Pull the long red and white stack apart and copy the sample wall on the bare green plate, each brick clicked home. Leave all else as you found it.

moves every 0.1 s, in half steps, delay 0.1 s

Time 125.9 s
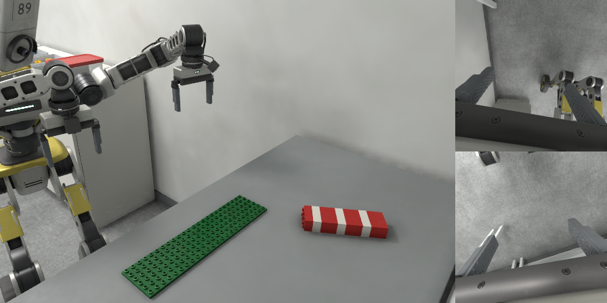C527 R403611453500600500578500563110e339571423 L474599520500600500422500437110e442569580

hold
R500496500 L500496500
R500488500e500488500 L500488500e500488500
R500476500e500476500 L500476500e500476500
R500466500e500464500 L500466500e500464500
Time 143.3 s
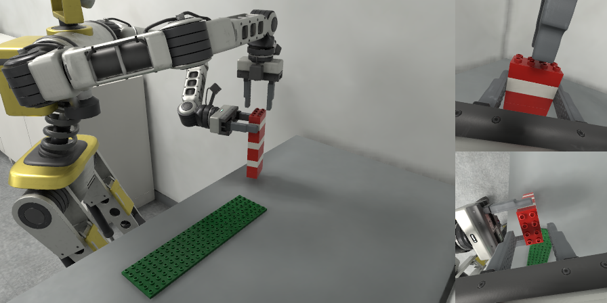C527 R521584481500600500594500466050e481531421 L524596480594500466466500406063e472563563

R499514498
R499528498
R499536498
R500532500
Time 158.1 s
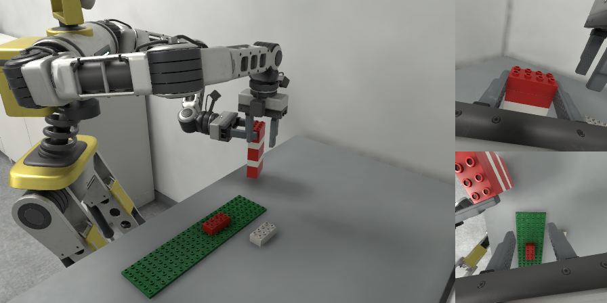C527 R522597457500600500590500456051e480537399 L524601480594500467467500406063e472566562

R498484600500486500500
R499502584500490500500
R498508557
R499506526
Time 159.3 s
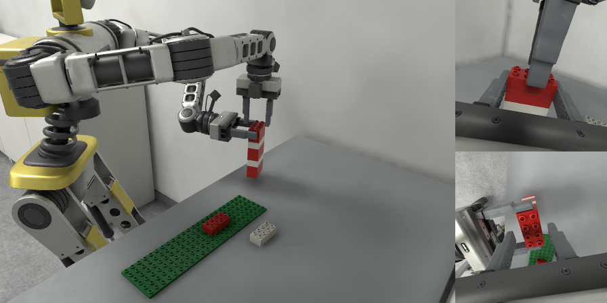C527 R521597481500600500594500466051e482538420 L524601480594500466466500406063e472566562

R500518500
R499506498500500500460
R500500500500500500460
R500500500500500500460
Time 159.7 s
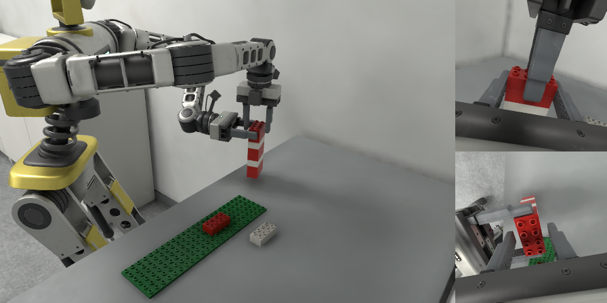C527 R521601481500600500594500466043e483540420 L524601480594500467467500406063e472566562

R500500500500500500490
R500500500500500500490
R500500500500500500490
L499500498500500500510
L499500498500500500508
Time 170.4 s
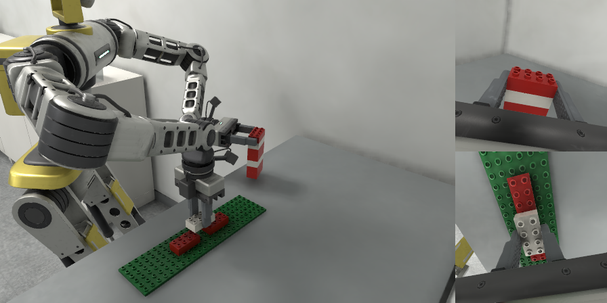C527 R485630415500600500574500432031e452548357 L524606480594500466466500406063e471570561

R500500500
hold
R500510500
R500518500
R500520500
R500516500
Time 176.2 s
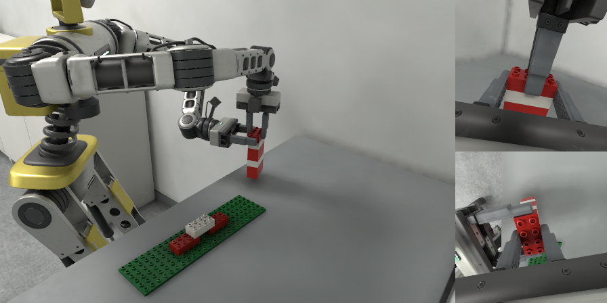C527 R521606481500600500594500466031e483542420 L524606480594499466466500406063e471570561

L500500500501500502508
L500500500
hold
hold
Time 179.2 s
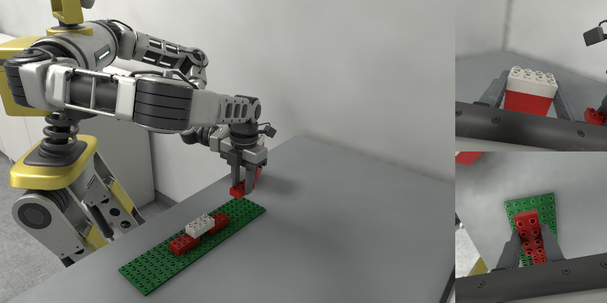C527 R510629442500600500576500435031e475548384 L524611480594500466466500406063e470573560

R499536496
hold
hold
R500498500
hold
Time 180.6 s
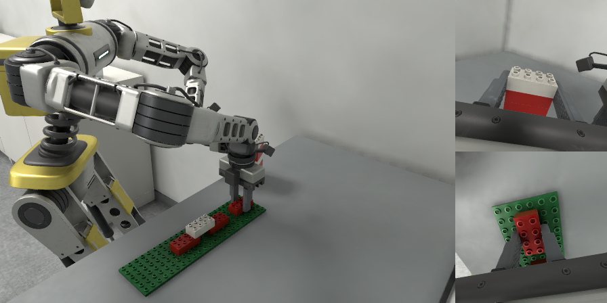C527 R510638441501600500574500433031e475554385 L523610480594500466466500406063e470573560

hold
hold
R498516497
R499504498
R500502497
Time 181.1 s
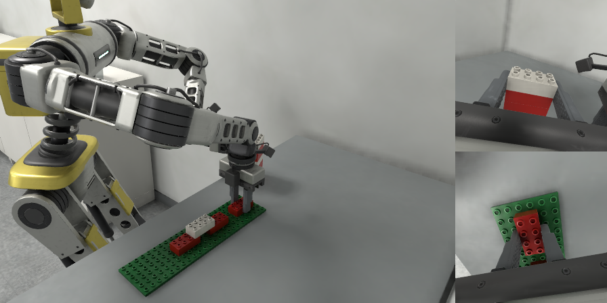C527 R510639441500600500574500433031e475555385 L524611480594500466466500406063e470573560

R500502497498500501520
hold
hold
hold
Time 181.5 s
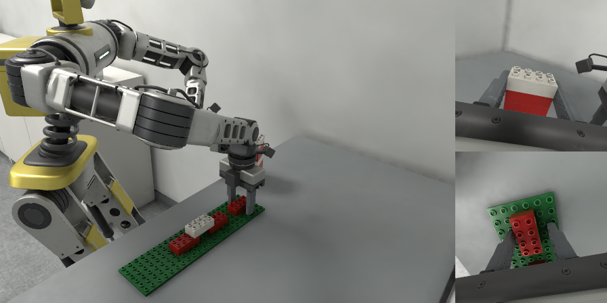C527 R510639441500600500574500433051e475555385 L524611480594500466466500406063e470573560

R500494503
R501472504e500476497
R503444508500496500500
R507420522500488500500
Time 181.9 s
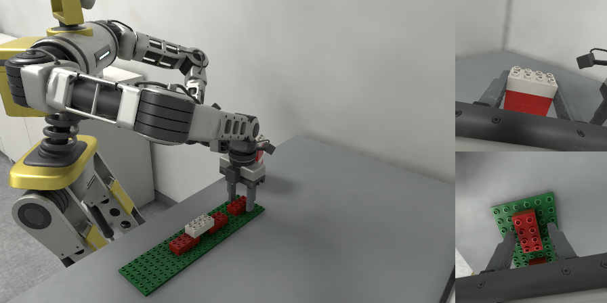C527 R510635442500600500574500433051e475553385 L524611480594500466466500406063e470573560

R513408543500482500500
R515410559500478500500
R518416567500476500500
R521424574500476500500
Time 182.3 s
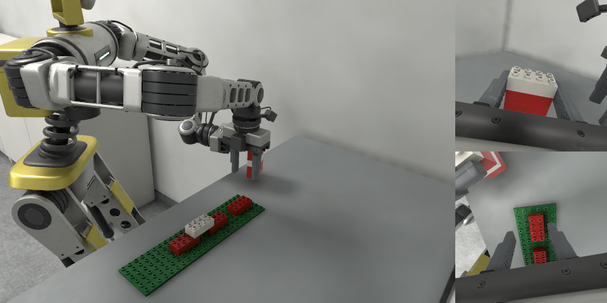C527 R512617451500600500583500444051e477545389 L524611480594500466466500406063e470573560

R525432582500476500500
R526448591500478500500
R526466593500478500500
R524490585500482500500
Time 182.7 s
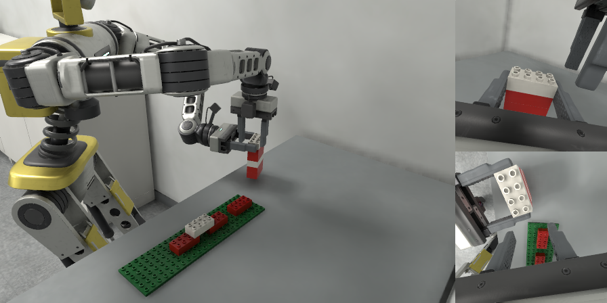C527 R518603469500600500591500459051e481539405 L524611480594500466466500406063e470573560

R520508565500488500500
R511510537
R504504512502498499500
hold
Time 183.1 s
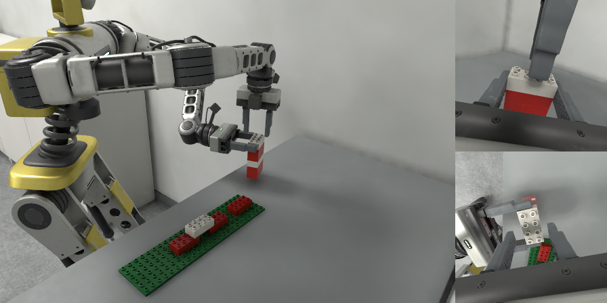C527 R521604481499600500594500466051e483541420 L524611480594500466466500406063e470573560

hold
R500514500
R499528498
R499534498
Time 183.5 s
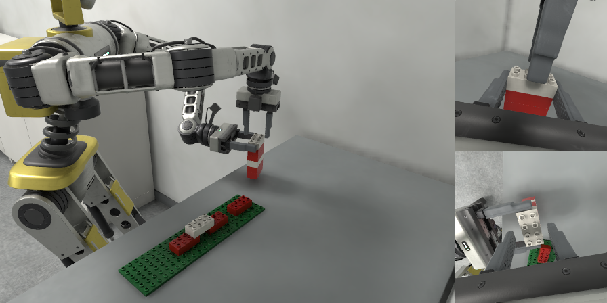C527 R521606481500600500594500466051e483542420 L524611480594500466466500406063e470573560

R500530497
R500518500
R500506500500500500460
R500500500500500500460
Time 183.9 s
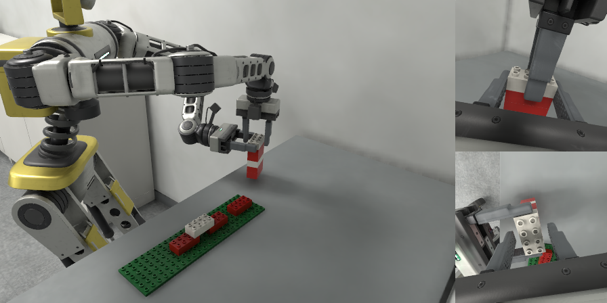C527 R521611481500600500594500466050e483545420 L524611480594500466466500406063e470573560

R500500500500500500464
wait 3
L500500500500500500510
L500500500500500500508
hold
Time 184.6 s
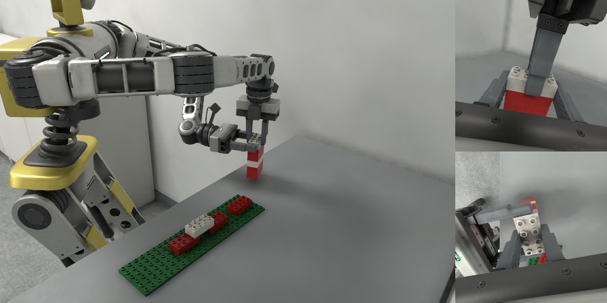C527 R521611481500600500594500466031e483545420 L524611480594500466466500406063e470573560

hold
R500498500
hold
R500496500
R501480502
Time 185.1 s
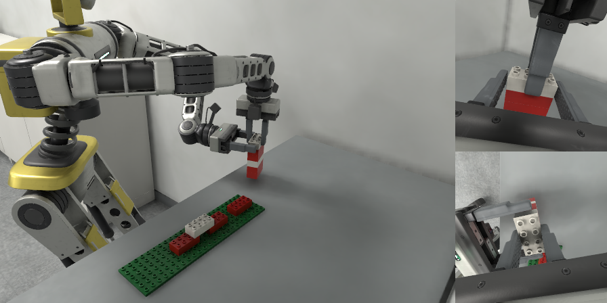C527 R521611481500600500594500466031e483545420 L524611480594500466466500406071e470573560

R501466502
R500474503
R498490501 L500500500500500500460
L500500500500500500460
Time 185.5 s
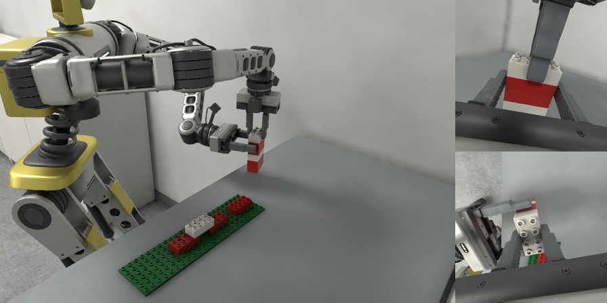C527 R521606481500600500594500466031e483543420 L524611480594500466466500406067e470573560

L499500498500500500490
L500500500500500500490
R500496500 L500500500500500500490
R500480500
R500462500
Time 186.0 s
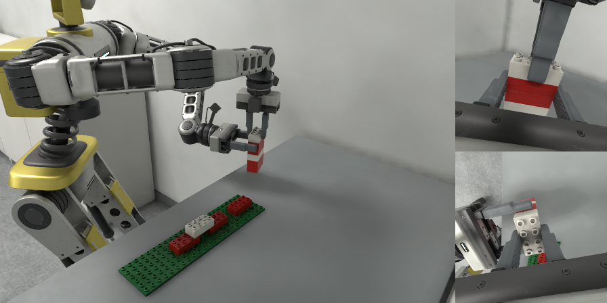C527 R521605481500600500594500466031e483542420 L524610480594500467467500406063e470573560

R497450492
R491446482500502500500
R478480449500508500500e498476444 L502500499
R471514422500516500500
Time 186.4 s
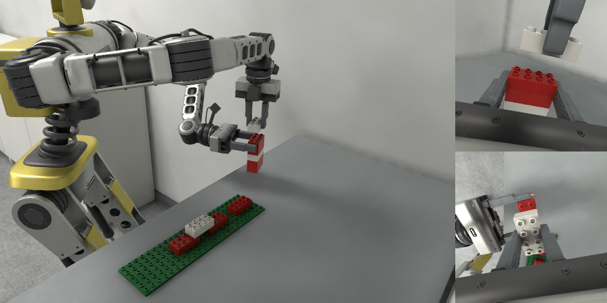C527 R520597478500600500594500465031e482538417 L524611480594500467467500406063e470573560

R467536410500520500500
R465546414500520503500
R465552418500520503500
R468556419500520500500
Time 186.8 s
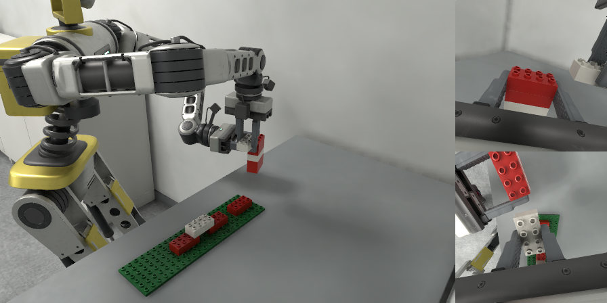C527 R513604459500600500588500452031e480538398 L524611480594500467467500406063e470573560

R471560422500518500500
R472564426498518501500
R472568431498520501500
R473570435500520500500
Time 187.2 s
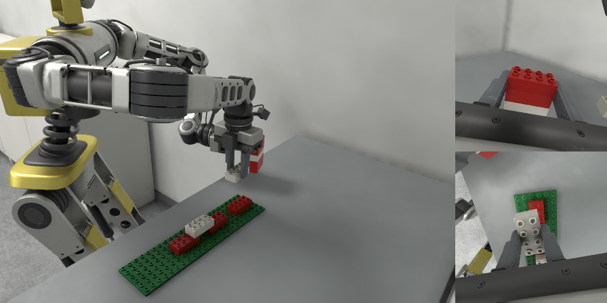C527 R506618443500600500580500440031e474543383 L524611480594500467467500406063e470573560

R479562446500514500500e477522460
R484550459500508500500e485514474
R491528479
hold
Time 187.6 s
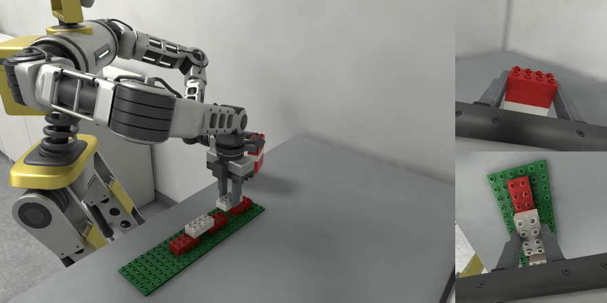C527 R502630432500600500574500433031e469548374 L524611480594500467467500406063e470573560

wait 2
R500500500
hold
R498504501
R494510502
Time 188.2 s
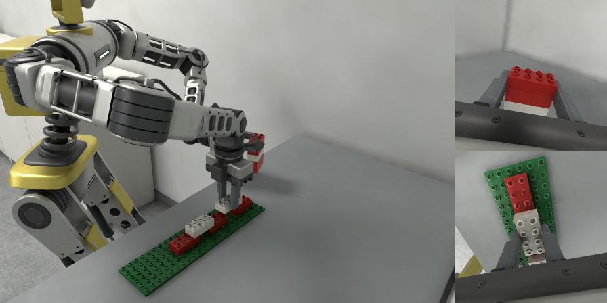C527 R502630432500600500574500433031e469548374 L524611480594500467467500406063e470573560

R494512502500498500500
R497510502
R500510500
R500512500
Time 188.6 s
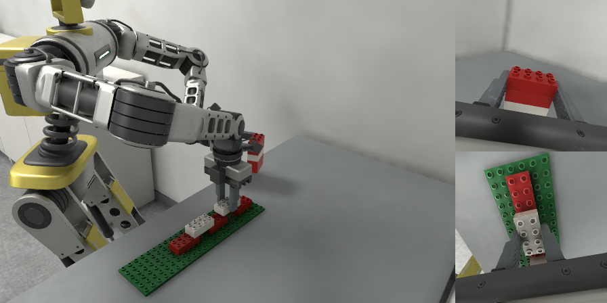C527 R501632433500600500575500434031e469549374 L524611480594500467467500406063e470573560

R499516498
R496524498
R496528498
hold
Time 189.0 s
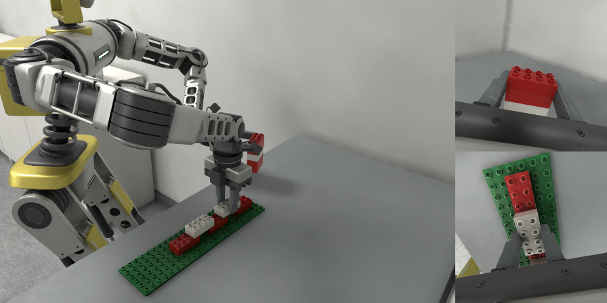C527 R501633433500600500575500434031e469550374 L524610480594500467467500406063e470573560

R496530498
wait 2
R497514500
R498502501
R498498501
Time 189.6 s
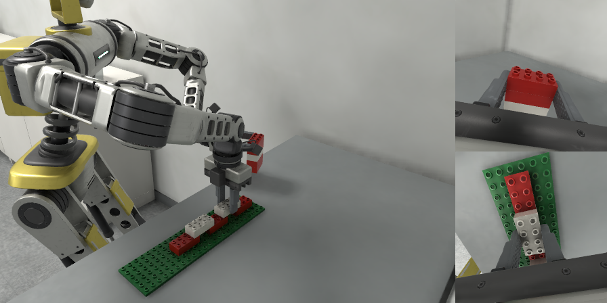C527 R501633433500600500575500434031e469550374 L524611480594500467467500406063e470573560

R500498503
R501502502
R500508500
R496518498
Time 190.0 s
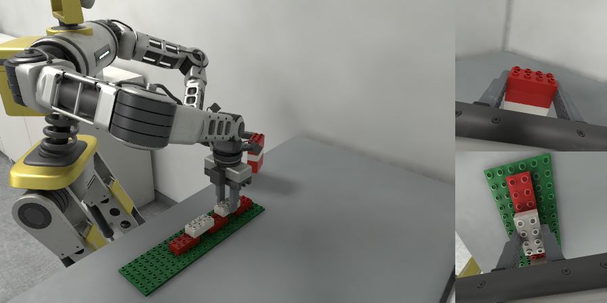C527 R501633433500600500575500434031e469550375 L524611480594500467467500406063e470573560

R495524496
R495524496
hold
hold
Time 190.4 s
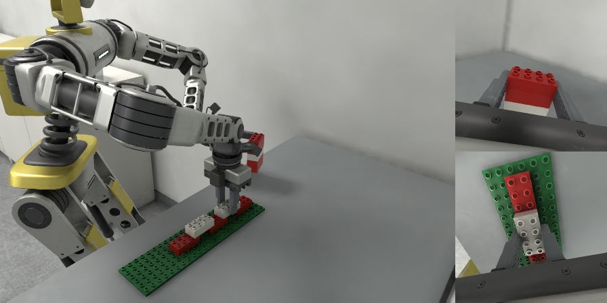C527 R501634433501600500575500434031e469551375 L524610480594500467467500406063e470573560

R498512497
R499504498
R499502498
R499502498498500501520
hold
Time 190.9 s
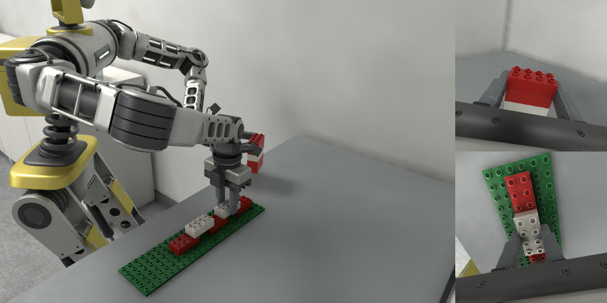C527 R501634433501600500575500434031e469551374 L524611480594500467467500406063e470573560

hold
hold
R501494502
R502474503
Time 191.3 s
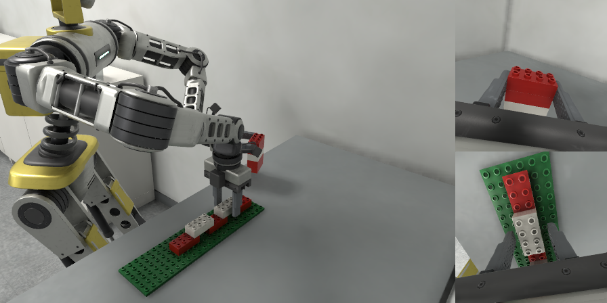C527 R501634433500600500575500434051e469551375 L524611480594500467467500406063e470573560

R503452508500498500500
R511434524500492500500
R519426545500486500500
R526430563500482500500e528466547
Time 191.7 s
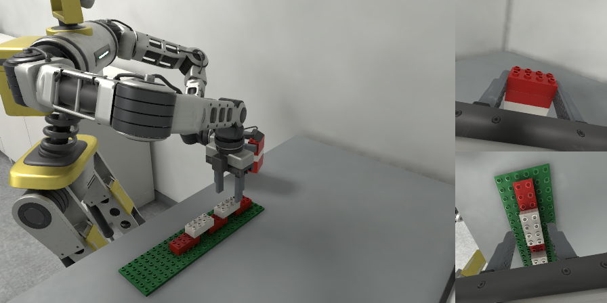C527 R502623436500600500577500437051e470547375 L524610480594500467467500406063e470573560

R530438573500480500500e533466563
R534444577500480500500
R533452580500482500500
R534458585500482500500
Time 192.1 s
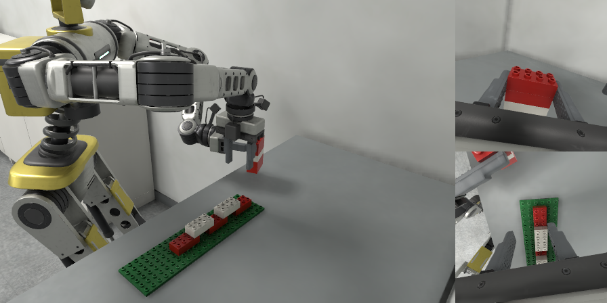C527 R509610452500600500586500448051e476540387 L524611480594500467467500406063e470573560

R535466586500480500500
R538476589500480500500
R537486588502482499500
R532496576502486499500
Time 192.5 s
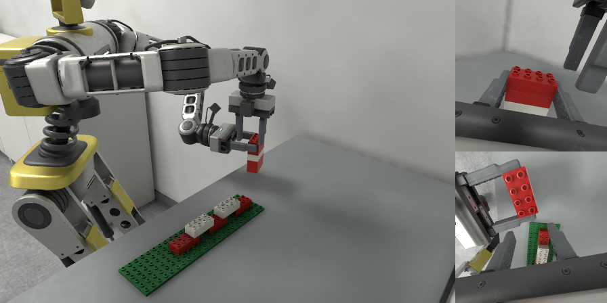C527 R517604471500600499592500461051e482539406 L524611480594500467467500406063e470573560

R525504556500492500500
R513504530500496500500
R506502511
hold
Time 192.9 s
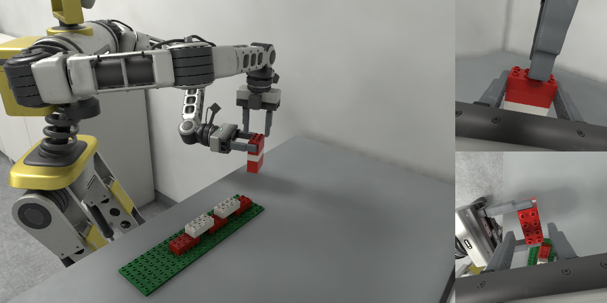C527 R521604481499600500594501466051e483541420 L524611480594500467467500406063e470573560

hold
R499514498
R500526497
R500532497
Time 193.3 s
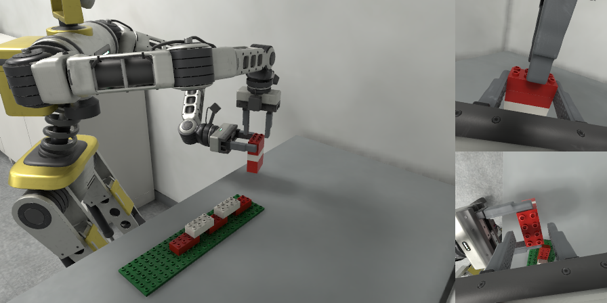C527 R521606481500600500594500466051e483542420 L524611480594500467467500406063e470573560

R500528500
R498518501
R500506500500500500460
R500500500500500500460
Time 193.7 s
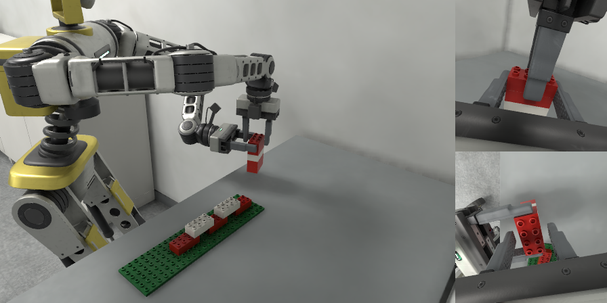C527 R521611481500600500594500466051e483544420 L524611480594500467467500406063e470573560

R500500500500500500461
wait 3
L500500500500500500510
L500500500500500500508
hold
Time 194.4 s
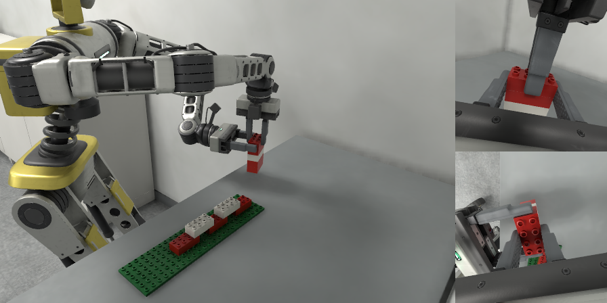C527 R521611481500600500594500466031e483545420 L524611480594500467467500406073e470573560

hold
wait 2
R500496500
R500480500
R501468502
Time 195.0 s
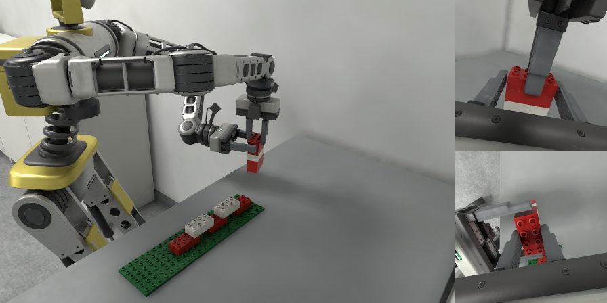C527 R521610481500600500594500466031e483544420 L524611480594500467467500406071e470573560

R501474502
L500500500500500500460
L500500500500500500460
L499500498500500500460
